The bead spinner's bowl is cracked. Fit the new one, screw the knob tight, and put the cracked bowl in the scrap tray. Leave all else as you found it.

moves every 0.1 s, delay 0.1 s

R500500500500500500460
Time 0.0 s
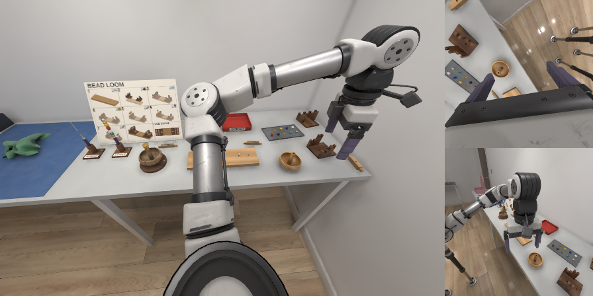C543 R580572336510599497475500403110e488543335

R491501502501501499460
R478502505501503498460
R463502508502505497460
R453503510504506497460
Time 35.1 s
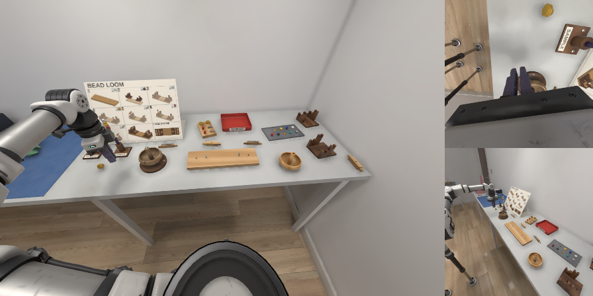C543 R394605350500600500459500591007e413550262

R478509497511531510500
R479508498511532512500
R479507499510532514500
R479507498509531515500
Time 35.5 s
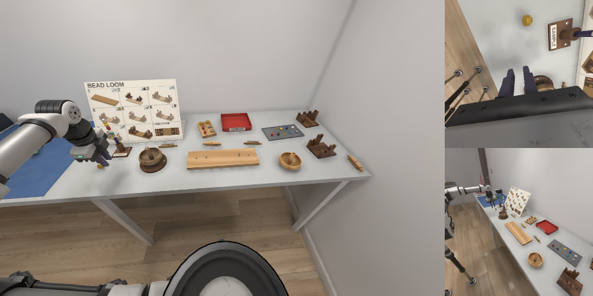C543 R387608350490598516498484599027e411555252

R479508499508530516500
R479509500508530518500
R479510502507529520500
R479511504506528521500
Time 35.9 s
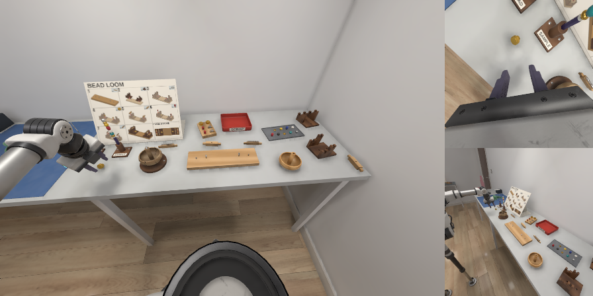C543 R378612350480592534545478587042e410561242

R479514507506526522500
R480516510505524522500
R484516512504519519500
R489513512503513514500
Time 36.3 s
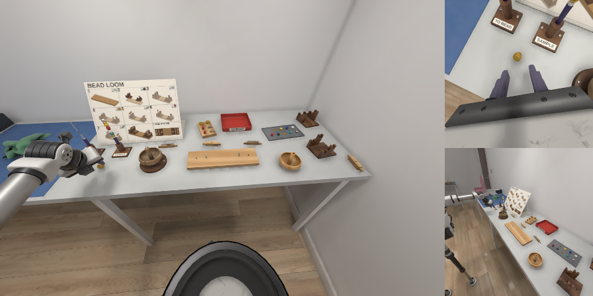C543 R370617353470580551579491561042e410570235

R495509507502507508500
hold
R500500500
hold
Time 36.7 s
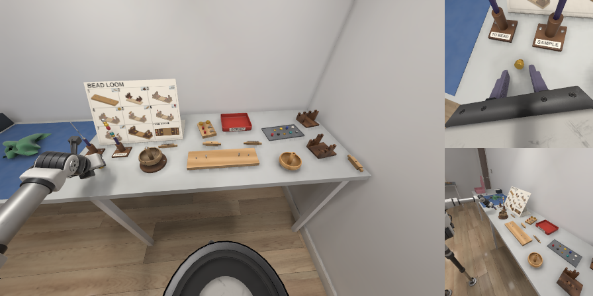C543 R367621356466574558587501550042e410574235

R499500500500501499500
R498502502500507499500
R496505504500514500500
R496506506501518500500
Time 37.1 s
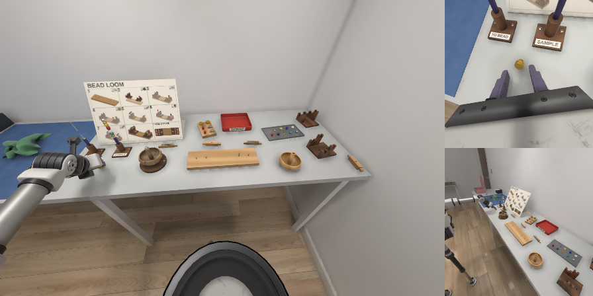C543 R366621356469575559588500547042e409575235

R496506506501519500500
R495508507501519500500
R495511508500517500500
R497513510500512500500
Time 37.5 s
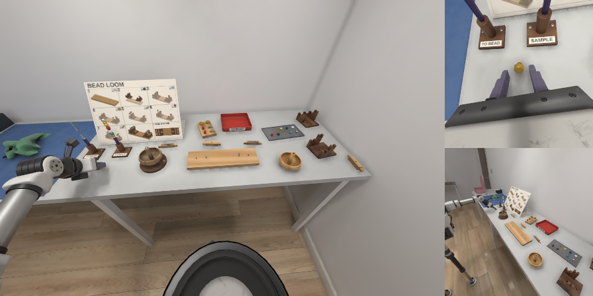C543 R365624358483574565597500526042e409582237

R498511510500506501467
R499507507
hold
R500502501500500500500
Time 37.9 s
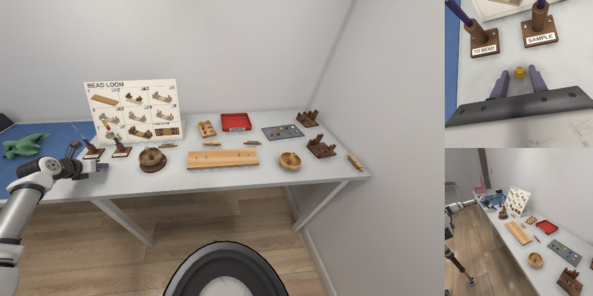C543 R364628362493574567599500511042e409586242

hold
hold
hold
hold
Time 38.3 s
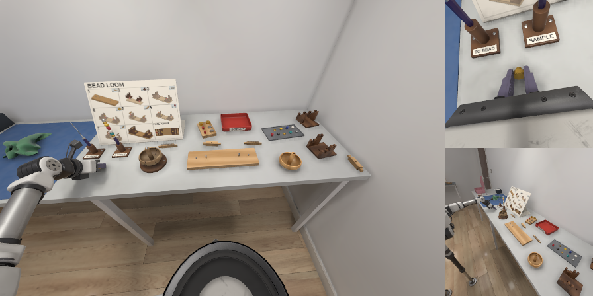C543 R363628362492574567599500511021e409586243

hold
R503493498493500499500
R506485494487500498500
R509481492483500498500
R512486491482499497500
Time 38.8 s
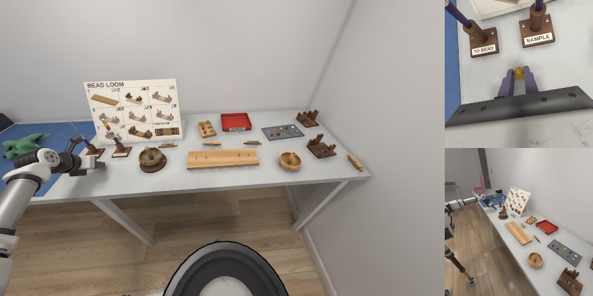C543 R365625361493581558599500511021e408581245

R516492492481499497500
R518496492481499497500
R519499492481499497500
R520500492481499497500
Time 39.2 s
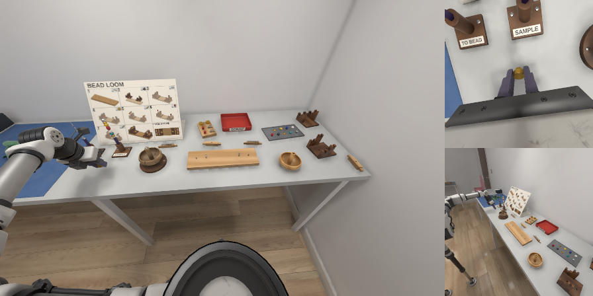C543 R371621357496594534599499513021e408569253

R522501492481499497500
R522501492482499497500
R521501492482498497500
R521501491481498497500
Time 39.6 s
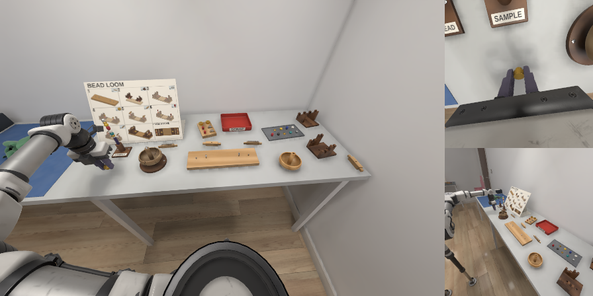C543 R380622354499600508599499515021e410562262

R521501492481499497500
R520504492481499497500
R517509493482499497500
R514514494483499497500
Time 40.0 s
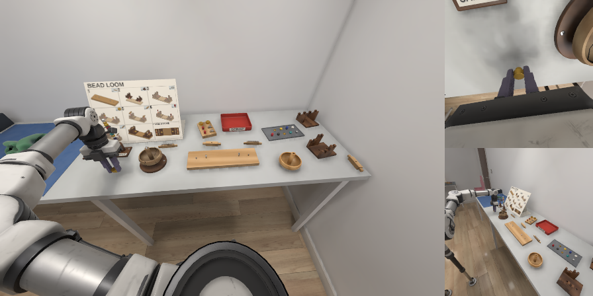C543 R388623351503599485598500517021e412559273

R508514496487499497500
R504512497492500498500
R501508498
R500505500499500500522
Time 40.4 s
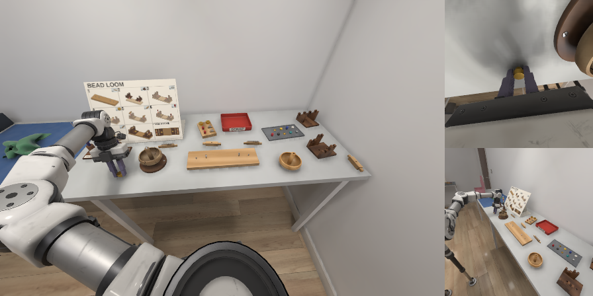C543 R392628349507594466598500518021e415562283

hold
hold
hold
hold
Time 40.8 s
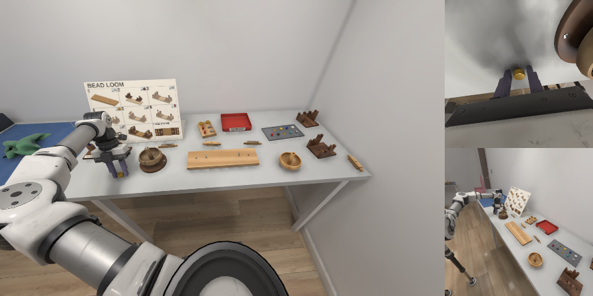C543 R392629349507593465598500518040e415563284

hold
hold
hold
R499488500506498501500
R499475502511496503500
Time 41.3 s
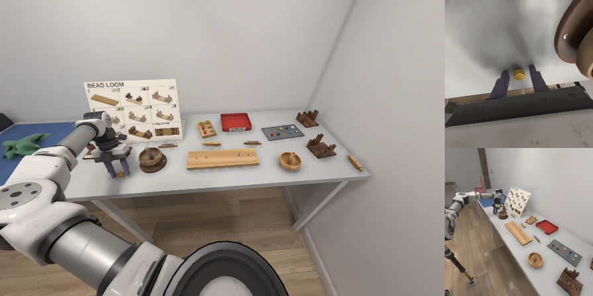C543 R392629349507594466598500519043e415563284

R499463503515495504500
R500460505516494504500
R501459505517493504500
R503461506517493505500
